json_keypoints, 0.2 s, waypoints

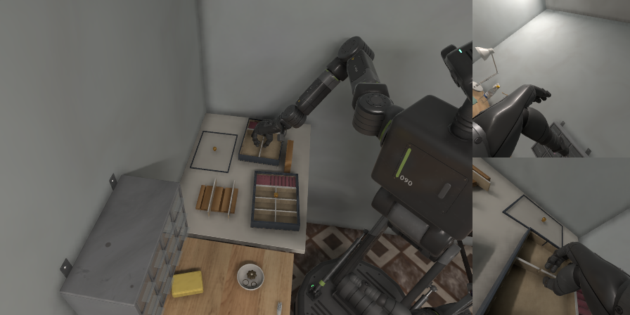R 55 -632 29, -2 -12 -99, 52 -85 9, 14, tips 15 32 125, 24 61 125, 6 61 125, -10 40 63, -22 39 58. L 510 95 480, 37 -92 15, -84 -40 -36, 96, tips 15 12 123, 21 -106 124, 4 -106 125, -13 -107 122, -28 -104 102. Camera 807 170 1075, -42 -55 -72, -79 61 0
{"right": {"points": [57.0, -618.5, 148.4, 45.6, -617.9, 27.7, 63.6, -646.9, 30.8], "thumb": [15.0, 32.1, 124.8], "index": [23.8, 61.4, 125.3], "middle": [6.1, 61.4, 125.4], "ring": [-9.6, 40.4, 63.1], "little": [-21.8, 39.4, 57.9]}, "left": {"points": [465.3, 205.4, 461.4, 460.8, 72.2, 459.0, 558.5, 118.7, 500.8], "thumb": [15.0, 12.0, 123.1], "index": [21.1, -105.6, 124.2], "middle": [4.0, -106.2, 125.3], "ring": [-12.6, -106.9, 121.5], "little": [-28.1, -104.4, 102.2]}}

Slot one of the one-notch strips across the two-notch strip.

{"right": {"points": [58.7, -617.7, 170.1, 47.0, -616.6, 49.4, 65.6, -646.8, 52.5], "thumb": [15.0, 31.1, 124.8], "index": [23.9, 61.5, 125.3], "middle": [6.1, 62.4, 125.4], "ring": [-9.6, 40.4, 65.1], "little": [-21.6, 39.4, 58.3]}, "left": {"points": [465.2, 205.2, 461.4, 460.7, 72.0, 459.1, 558.5, 118.5, 500.7]}}
